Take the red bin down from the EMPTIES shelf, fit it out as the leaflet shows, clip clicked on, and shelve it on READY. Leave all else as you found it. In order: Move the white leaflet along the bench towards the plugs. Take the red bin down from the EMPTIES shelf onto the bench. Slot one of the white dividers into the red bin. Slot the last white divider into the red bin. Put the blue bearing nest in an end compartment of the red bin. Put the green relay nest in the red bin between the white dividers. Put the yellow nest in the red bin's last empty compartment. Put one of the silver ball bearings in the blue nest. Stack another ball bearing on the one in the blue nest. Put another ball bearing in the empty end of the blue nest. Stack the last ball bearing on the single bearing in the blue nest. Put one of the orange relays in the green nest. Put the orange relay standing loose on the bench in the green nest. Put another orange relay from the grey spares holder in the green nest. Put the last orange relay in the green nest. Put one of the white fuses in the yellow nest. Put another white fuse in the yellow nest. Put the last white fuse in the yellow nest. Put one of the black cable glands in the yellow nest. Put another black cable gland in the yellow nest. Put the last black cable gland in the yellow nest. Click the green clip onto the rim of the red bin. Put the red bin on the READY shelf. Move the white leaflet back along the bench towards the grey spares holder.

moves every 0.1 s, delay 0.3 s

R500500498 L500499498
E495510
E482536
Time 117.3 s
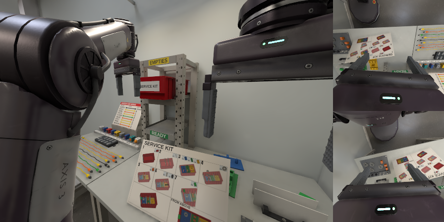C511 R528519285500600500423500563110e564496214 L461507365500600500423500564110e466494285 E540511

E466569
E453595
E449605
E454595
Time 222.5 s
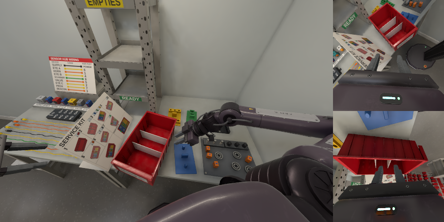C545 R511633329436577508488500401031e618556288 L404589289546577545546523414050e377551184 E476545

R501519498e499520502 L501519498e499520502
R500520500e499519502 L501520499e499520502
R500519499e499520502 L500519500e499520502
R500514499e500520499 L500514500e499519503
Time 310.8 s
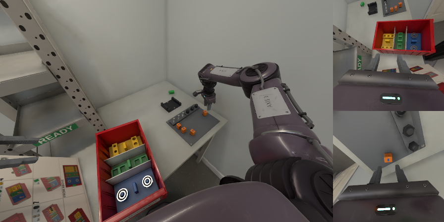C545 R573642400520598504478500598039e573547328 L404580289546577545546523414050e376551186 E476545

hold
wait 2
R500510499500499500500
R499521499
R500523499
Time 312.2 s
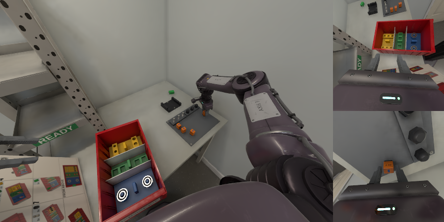C545 R573655400520598505477500597039e570554330 L404580289546577545546523414050e376551186 E476545

hold
hold
R496477494500499500500
R489455489
R477453478500498500500
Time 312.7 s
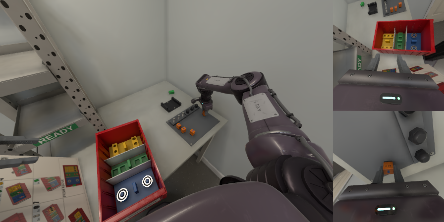C545 R573656400521598505477500597027e570555330 L404580289546577545546523414050e376551187 E476545

R465463467500497500500
R458469463500497500500
R456474462499497500500
R455478462499498500500
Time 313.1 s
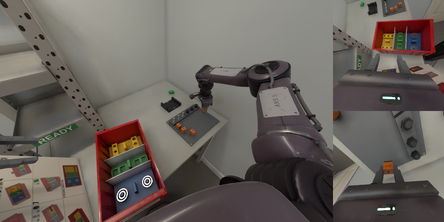C545 R565640393520598506475499597027e577544327 L404580289546577545546523414050e376551186 E476545

R454479462499498500500e490485501
R454480461499497500500e483479502
R454482460500497500500e480476501
R454483459500498500500e475478502
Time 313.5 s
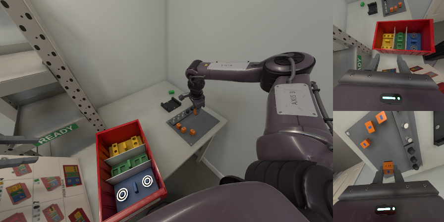C545 R545629377520598507471499596027e581538324 L404580289546577545546523414050e376551187 E476545

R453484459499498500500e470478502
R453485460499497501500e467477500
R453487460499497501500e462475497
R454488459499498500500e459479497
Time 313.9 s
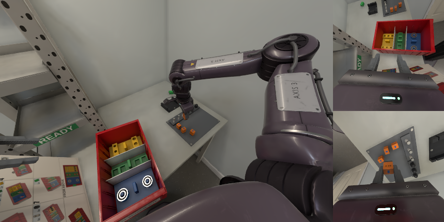C545 R525621360520598508467499594027e574528324 L404580289546577545546523414050e376551187 E476545

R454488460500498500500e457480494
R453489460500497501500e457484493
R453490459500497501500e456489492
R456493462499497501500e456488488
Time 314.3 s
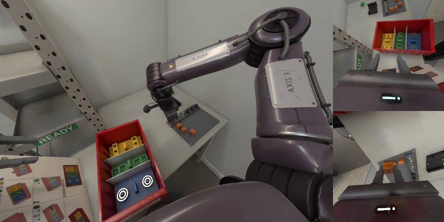C545 R504616342520598508463500593027e558517323 L404580289546577545546523414050e376551187 E476545

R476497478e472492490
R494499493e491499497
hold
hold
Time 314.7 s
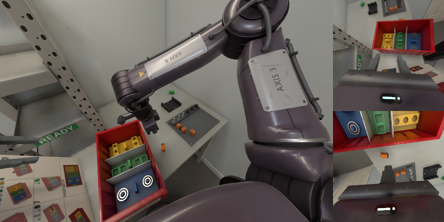C545 R484612326519598509459500591000e540511318 L404580289546577545546523414050e376552187 E476545

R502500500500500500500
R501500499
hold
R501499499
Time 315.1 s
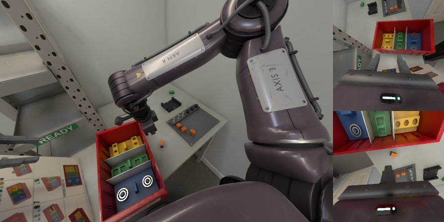C545 R484612325519598508459500591000e538510317 L404580289546577545546523414050e376551187 E476545

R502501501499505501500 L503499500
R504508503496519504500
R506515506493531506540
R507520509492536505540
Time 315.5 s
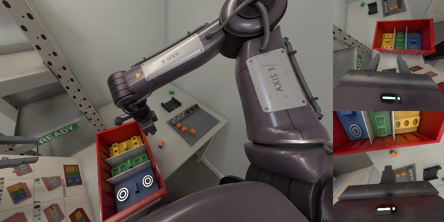C545 R484612325519598508460500592000e538510318 L404580289546576545546523414050e376551187 E476545

R506522511491537504540
R506523511491537502540
R507523511490536499540
R508524512489536498532
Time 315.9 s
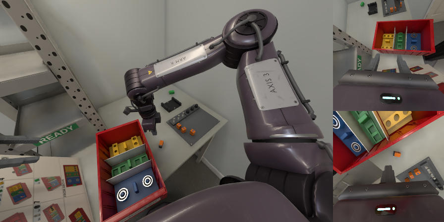C545 R486619329512599490506509599000e544518324 L404580289546577545546523414050e376551187 E476545

R508524513488535496500
R508524513487535494500
R507524512486534493500
R507523512486533491500
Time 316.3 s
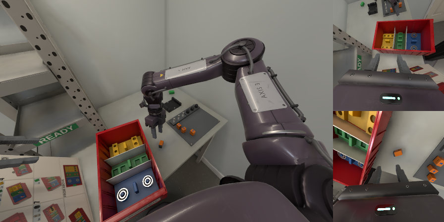C545 R488630334502595470558523578045e551531329 L404580289546577545546523414050e376551187 E476545

R507522512485532489500
R506521511484531488500
R506519510484530486500e471525498
R505515508485525487500e466518498
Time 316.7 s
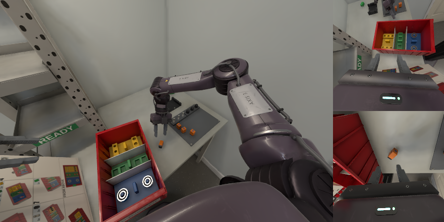C545 R491641340493586450591526532045e551545332 L404580289546577545546523414050e376551187 E476545

R503510506488519489500e469512496
R503505502492513492500e479510497
R502501500495508496500e488508497
R502501499497504498500
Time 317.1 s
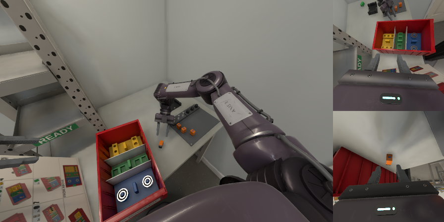C545 R493649345485574435599508487045e540555332 L404580289546577545546523414050e376551186 E476545

hold
hold
R502499499500500500500
hold
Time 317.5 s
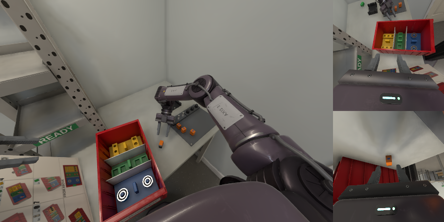C545 R493650346483571431597500476045e535558331 L404580289546577545546523414050e376551187 E476545

R501502496
R500511488
R499517482
R499517482
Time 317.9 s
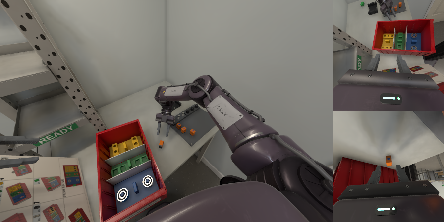C545 R493650346483571431597500476045e534558331 L404580289546577545546523414050e376551187 E476545

R499514485
R499511487
R499508490501501500460
R499506493500501500460
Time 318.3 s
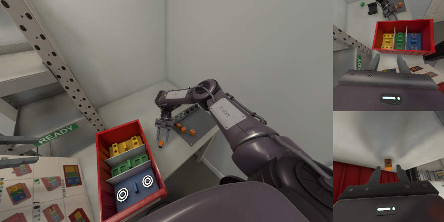C545 R492657339483571431597500476045e538562331 L404580289546577545546523414050e376551187 E476545

R501503496500500500460
R501501497
hold
R502499498500500500463
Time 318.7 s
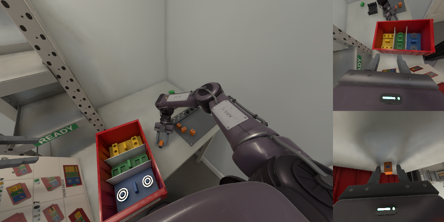C545 R491661336483571431597500475045e541565331 L404580289546577545546523414050e376551187 E476545

R502499499
hold
hold
hold
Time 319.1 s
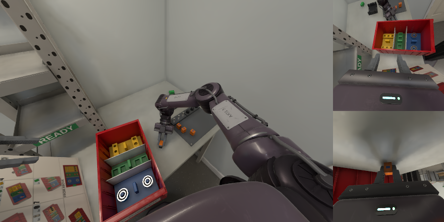C545 R491661335483571432597500475021e541565331 L404580289546577545546523414050e376551187 E476545

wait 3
R502499499
R503500499
hold
hold
R502487499
R502476499501500500500
R503478500508497501500
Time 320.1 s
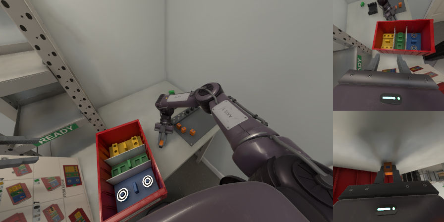C545 R491661336483571432597500475021e541565331 L404580289546577545546523414050e376551187 E476545

R506486500515493502500
R507492502521491503500
R506497503524491504500
R506499504525491504500
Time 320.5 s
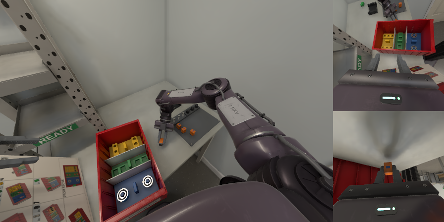C545 R492654336484574435597501477021e548560332 L404580289546577545546523414050e376551186 E476545

R506500505526490504500
R506501506528489504500e523487495
R506501506529488504500
R506500506530488504500
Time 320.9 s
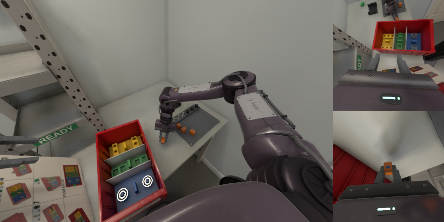C545 R494652337487592463599512493021e563554332 L404580289546577545546523414050e376551187 E476545

R506500506530488505500
R505500506530489505500
R505500505529489505500
R504500504527489504500e522517490
